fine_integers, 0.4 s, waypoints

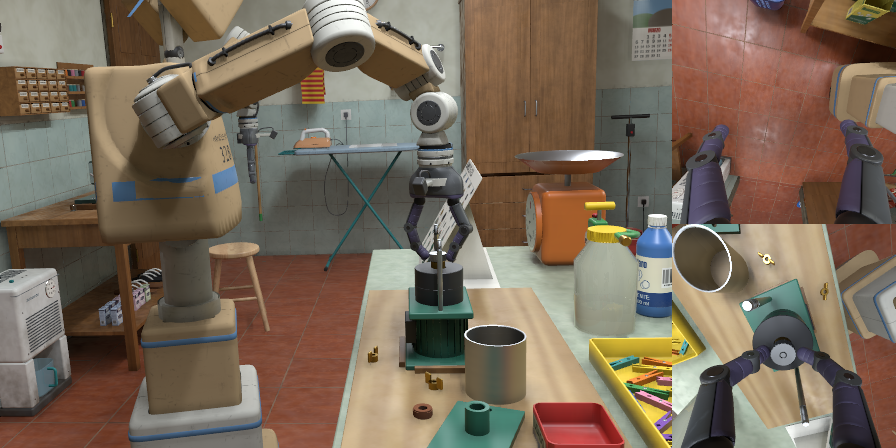R 445 -287 196, 0 -1 -100, -78 62 0, 31, tips 0 -24 146, 0 23 146. L 166 714 231, 0 0 -100, 0 -100 0, 126, tips 0 75 146, 0 -74 147. Base. Camera 117 -1365 470, 14 97 -19, 99 -15 -5
44549,-28701,19593,13615,-28264,115,3053,0,-2417,14588,0,2297,14624,16603,71415,23124,31401,13,-24,12610,0,7456,14602,0,-7408,14653,0,0,0

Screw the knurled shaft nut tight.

44549,-28701,19593,24736,-19319,8,3289,0,-2425,14583,0,2448,14628,16619,71364,23119,31412,10,-9,12610,0,7456,14602,0,-7409,14653,6,57,6
